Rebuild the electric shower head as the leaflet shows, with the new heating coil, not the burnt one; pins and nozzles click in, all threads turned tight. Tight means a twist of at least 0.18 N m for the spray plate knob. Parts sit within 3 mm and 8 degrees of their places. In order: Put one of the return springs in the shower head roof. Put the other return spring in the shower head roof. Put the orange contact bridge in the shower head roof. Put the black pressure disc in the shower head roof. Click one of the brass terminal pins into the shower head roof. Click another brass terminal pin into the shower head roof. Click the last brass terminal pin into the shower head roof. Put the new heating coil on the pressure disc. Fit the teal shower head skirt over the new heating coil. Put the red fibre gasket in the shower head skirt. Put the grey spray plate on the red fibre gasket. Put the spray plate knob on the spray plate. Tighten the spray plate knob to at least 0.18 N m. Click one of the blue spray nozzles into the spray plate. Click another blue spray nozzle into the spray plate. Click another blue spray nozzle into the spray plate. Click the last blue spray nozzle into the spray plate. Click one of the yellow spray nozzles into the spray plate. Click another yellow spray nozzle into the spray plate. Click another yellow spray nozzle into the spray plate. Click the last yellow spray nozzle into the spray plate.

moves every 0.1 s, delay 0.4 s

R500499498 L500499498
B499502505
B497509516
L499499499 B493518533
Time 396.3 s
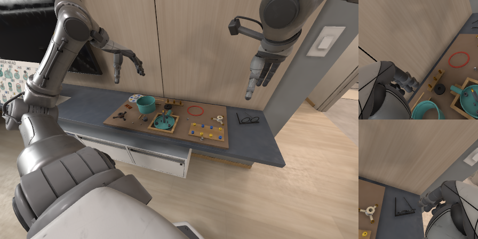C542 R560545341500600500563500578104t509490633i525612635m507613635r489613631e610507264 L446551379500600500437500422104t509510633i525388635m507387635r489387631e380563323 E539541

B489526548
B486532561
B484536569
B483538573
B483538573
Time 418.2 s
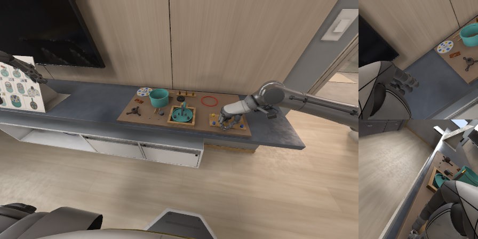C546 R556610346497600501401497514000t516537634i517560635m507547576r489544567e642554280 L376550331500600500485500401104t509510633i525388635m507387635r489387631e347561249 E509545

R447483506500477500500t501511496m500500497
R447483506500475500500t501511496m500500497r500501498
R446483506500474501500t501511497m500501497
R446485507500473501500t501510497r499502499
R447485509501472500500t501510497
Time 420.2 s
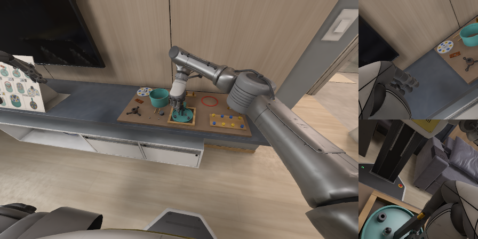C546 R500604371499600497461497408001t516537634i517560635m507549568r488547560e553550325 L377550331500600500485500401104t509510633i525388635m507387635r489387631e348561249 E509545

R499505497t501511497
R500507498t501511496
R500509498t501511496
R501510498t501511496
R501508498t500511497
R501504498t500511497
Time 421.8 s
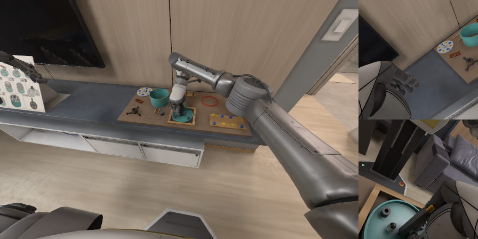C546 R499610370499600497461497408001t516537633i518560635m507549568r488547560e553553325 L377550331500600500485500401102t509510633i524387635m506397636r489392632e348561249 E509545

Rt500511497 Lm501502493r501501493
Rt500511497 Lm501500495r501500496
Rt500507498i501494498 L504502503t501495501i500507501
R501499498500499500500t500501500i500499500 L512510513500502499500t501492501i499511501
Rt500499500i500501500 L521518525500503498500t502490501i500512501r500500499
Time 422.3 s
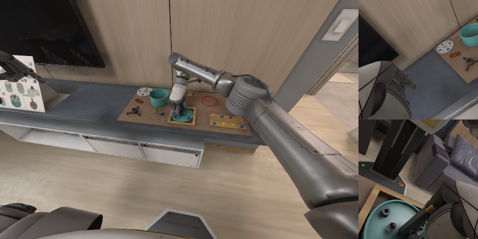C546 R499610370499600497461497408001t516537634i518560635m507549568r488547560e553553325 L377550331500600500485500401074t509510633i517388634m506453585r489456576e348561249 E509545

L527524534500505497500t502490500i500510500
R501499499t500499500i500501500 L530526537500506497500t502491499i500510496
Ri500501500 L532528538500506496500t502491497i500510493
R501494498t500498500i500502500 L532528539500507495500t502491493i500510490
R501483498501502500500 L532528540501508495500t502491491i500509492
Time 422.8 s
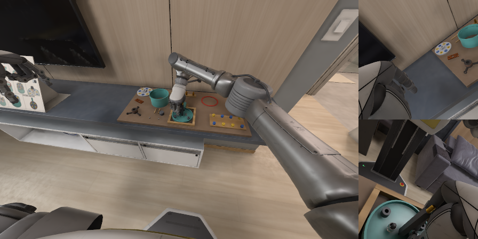C546 R500610370499600497461497408003t516535634i518562635m507549568r488547560e553553325 L383555338502600499482499402058t510500634i516401635m507453580r489456572e348558252 E509545

R501470498501508500500i499502500m500500502r500499502 L532528540501508495500t502491491i500509495
R502458498500519500500t500501500i499503500r500498505e528478501 L531527538500507495500t502490495i500504499e509480531
R506453497500530500500t500501500m500499507r500499506e544475499 L528526537500507494500t502491498i501504500e509510539
R514454496500537500500m500497507r501499506e560478495 L529527538500508494500t499498503i501506499m500500499r500500499
R522460494500540501500m500499507r501499505e570480489 L532529540500508495500t498507503i500501500m499500500r499500500
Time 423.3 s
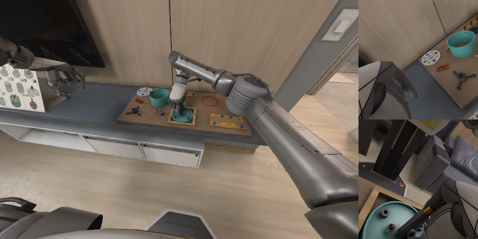C546 R500607370499600497461497408006t516534634i518563635m507549568r488547560e554552325 L397569356508600496471499404035t513486627i516417625m507453580r489456572e349549260 E509545

R531470492500541501500m499500506r500498504 L534529541500508496500t500505499i500501500r499500500
R536478490500541501500r500499503 L534528540500508496500t501499497r500500501
R538484489500541501500 L533528539499507496500r501500500
R539488489500541501500i500501500e561478466 L532529539499506496500t501496499m501500500
R540491489500541500500e555475462 L531529539499506497500t500495499i500504499
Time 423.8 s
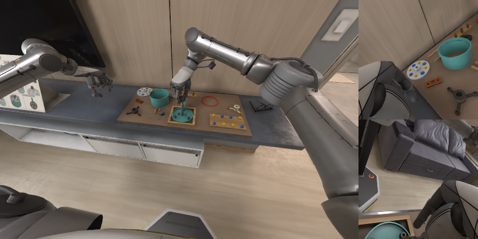C546 R504586369499600499421499439006t516534634i517567635m507546576r489545568e580540323 L412583376516598492458499409024t515479625i517425623m507453580r489456571e355554280 E509545

R540492489500540500500e547476461 L528528535500505498500t501482496i503517494m500500497r500500497
R542494488500540500500e542476459 L521524525500503499500t500499500i500499500m499500500r499500500
R544494487500540500500 L514519515501502499500t500501501i499495502m500500501r500500501
R546494487500539501500 L507509506t499507502i498490503
R544496488499535501500 L502503501501500500500
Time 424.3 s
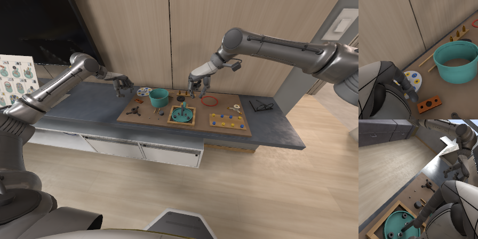C546 R525578364500600501401500515007t516534634i517567635m506547580r489544571e618527303 L429600399522597486446500416019t516475622i518427623m507453580r490456571e374573307 E509545

R535502491499526500500
R523506494499515500500
R511505497500507500500
hold
R500499499500500499500
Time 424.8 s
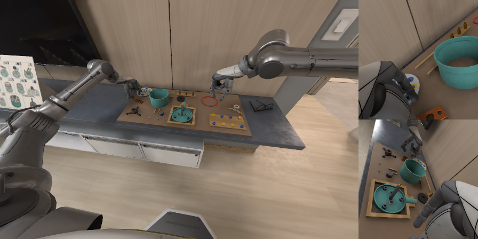C546 R547576359499600500431499573007t516534634i517567635m506547580r489544571e634519284 L433607405523596486444501417020t516474622i517424624m507453580r490456571e378576311 E509545

hold
hold
hold
L501498499
L501497498
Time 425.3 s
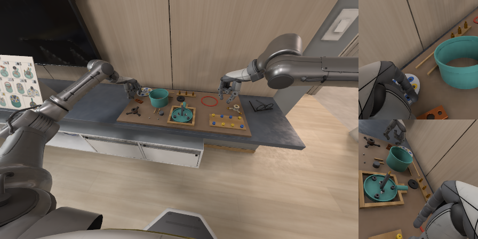C546 R551578358500600500438500579007t516534634i517567635m506547580r489544571e636520282 L433607405522596486444501417020t516474622i517424624m507453580r490456571e378576311 E509545

hold
L500498498
hold
hold
L506509495500498500500
L511519491500496500500
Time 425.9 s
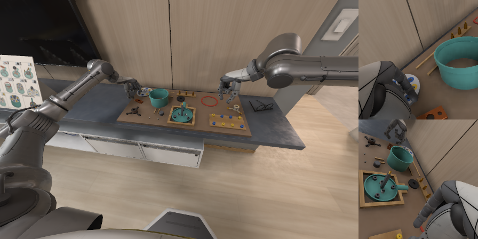C546 R551578358500600500438500578007t516534634i517567635m506547580r489544571e635520282 L433606405522596486444501417020t516474622i517424624m507453580r490456571e378576310 E509545

L510521492
L504514496
L501507499
hold
hold
hold
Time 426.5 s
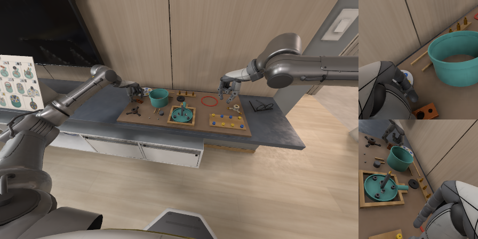C546 R551578358500600500438500578007t516534634i517567635m506547580r489544571e635520282 L436612403523596487447501415020t516474622i517424624m507453580r490456571e377579308 E509545

Lt501496500i501503500
Lt501495500i501505500
Lt501495500
Lt501495500i500505500
Lt501495500i500505500
Lt501495500i500505500
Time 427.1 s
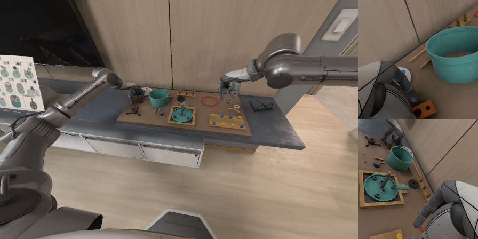C546 R551578358500600500438500578007t516534634i517567635m506547580r489544571e635520282 L436615403523596487447501415017t516472622i518426624m507453580r490456571e378581308 E509545

Lt500501500i501505500
Lt500498499i500502499
Lt501494498i501504498m500500497r500500497
Lt501493498
Lm500500496r500500497
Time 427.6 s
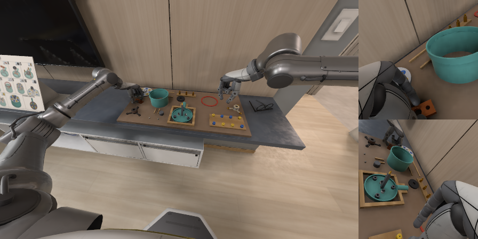C546 R551578358500600500438500578007t516534634i517567635m506547580r489544571e635520282 L436614403523596487447501415008t517466623i518432624m507453580r490456571e378581308 E509545

L500498499m500500497r500500497
L500496499i500505498m500500497r500500497
L500493499m500500497r500500497
L501484499500499500500t500496499i500503499m500500497r500499497
L501472499500498500500t500497499
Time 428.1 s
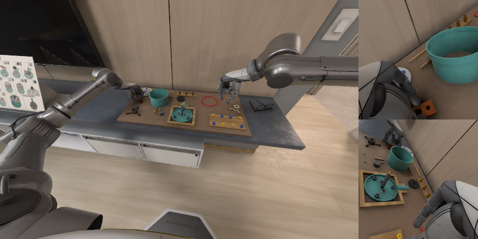C546 R551578358500600500438500578007t516534634i517567635m506547580r489544571e635520282 L436614403523596487447501415008t517466622i519432624m507453576r490456568e378580308 E509545

L508463495500496500500r500499500
L521462488500495500500m500500501
L534468482500494500500
L542475478500492500500
L547482476500491500500t501496499i501504498
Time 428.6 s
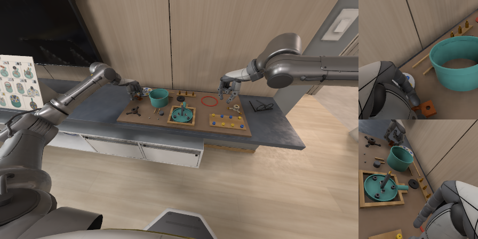C546 R551578358500600500438500578007t516534634i517567635m506547580r489544571e635520282 L436607403523596487449501414007t517466622i518432624m507453572r490455564e377578309 E509545

L548487475500491500500i501505498m500500499
L549489475500491500500t501495499r499500499
L549490475500491500500m500499498r499499498
L549491475500491500500m500499498
L549492475500491499500
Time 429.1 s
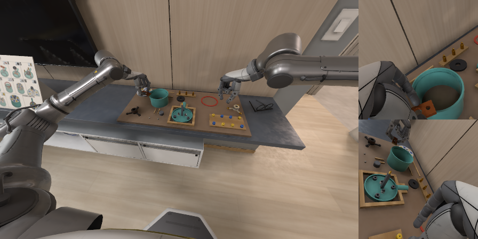C546 R551578358500600500438500578007t516534634i517567635m506547580r489544571e635520282 L455594393525596491461501408007t517466622i518432624m507453573r490455564e378575311 E509545

L549492474500492499500m500500499
L549492475500492500500
L548493475500493500500
L545494477500494500500
L537498480499495500500
